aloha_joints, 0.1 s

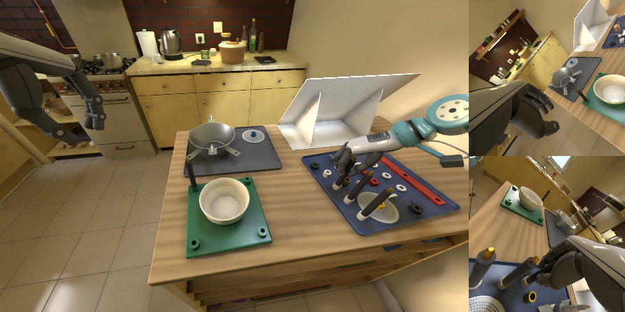R joints 106 68 -96 93 122 -62 -54, 515 -312 945, 1 4 -100, 35 94 4, 10, tips 15 33 125, 24 58 126, 6 59 126. L joints 133 65 -71 131 100 -98 60, 383 238 1162, 0 0 -100, -99 14 0, 25, tips 15 -27 124, 23 -66 126, 6 -67 125. Torso joints 239. Base. Camera 180 3 1299, 74 2 -67, 3 -100 0
[2.323, 1.138, -1.247, 2.278, 1.747, -1.709, 1.039, 0.26, 0.015, -0.027, 0.124, 0.023, -0.066, 0.126, 0.006, -0.067, 0.125, 1.843, 1.191, -1.683, 1.616, 2.137, -1.081, -0.941, 0.10, 0.015, 0.033, 0.125, 0.024, 0.058, 0.126, 0.006, 0.059, 0.126, 0.239, 0.000, 0.000, 0.000]

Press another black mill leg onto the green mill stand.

[2.323, 1.138, -1.246, 2.278, 1.747, -1.710, 1.039, 0.26, 0.015, -0.026, 0.125, 0.023, -0.066, 0.126, 0.006, -0.067, 0.125, 1.843, 1.191, -1.683, 1.616, 2.137, -1.081, -0.941, 0.08, 0.014, 0.033, 0.125, 0.024, 0.052, 0.126, 0.006, 0.059, 0.126, 0.239, 0.000, 0.000, 0.000]
